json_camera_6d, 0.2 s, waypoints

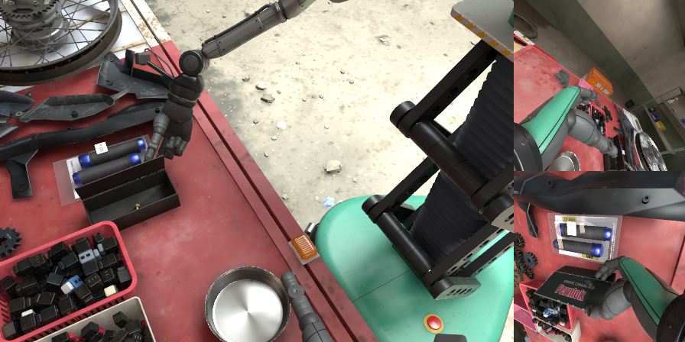R -220 -20 980, -32 89 -34, -20 29 94, 58, tips 16 7 125, 24 78 125, 7 82 125, -10 42 60, -21 40 55. L -9 153 491, -62 -52 59, 76 -58 29, 96, tips 15 12 123, 21 -106 124, 4 -106 125, -13 -107 122, -28 -104 102. Camera 841, 0 -61 -79
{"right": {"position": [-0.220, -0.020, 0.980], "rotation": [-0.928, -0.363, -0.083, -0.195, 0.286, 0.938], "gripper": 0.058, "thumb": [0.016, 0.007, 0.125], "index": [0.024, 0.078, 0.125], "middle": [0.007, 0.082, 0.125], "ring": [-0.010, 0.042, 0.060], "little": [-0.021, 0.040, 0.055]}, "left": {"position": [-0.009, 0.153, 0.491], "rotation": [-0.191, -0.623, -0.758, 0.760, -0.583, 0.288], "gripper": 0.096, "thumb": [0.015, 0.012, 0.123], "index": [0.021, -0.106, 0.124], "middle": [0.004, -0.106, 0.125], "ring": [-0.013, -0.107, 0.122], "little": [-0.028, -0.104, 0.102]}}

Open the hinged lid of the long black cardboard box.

{"right": {"position": [-0.219, -0.024, 0.973], "rotation": [-0.928, -0.361, -0.089, -0.195, 0.270, 0.943], "gripper": 0.075, "thumb": [0.015, -0.001, 0.125], "index": [0.024, 0.094, 0.126], "middle": [0.007, 0.094, 0.125], "ring": [-0.010, 0.040, 0.064], "little": [-0.021, 0.040, 0.057]}, "left": {"position": [-0.009, 0.153, 0.491], "rotation": [-0.191, -0.623, -0.758, 0.760, -0.583, 0.288], "gripper": 0.096, "thumb": [0.015, 0.012, 0.123], "index": [0.021, -0.106, 0.124], "middle": [0.004, -0.106, 0.125], "ring": [-0.013, -0.107, 0.122], "little": [-0.028, -0.104, 0.102]}}
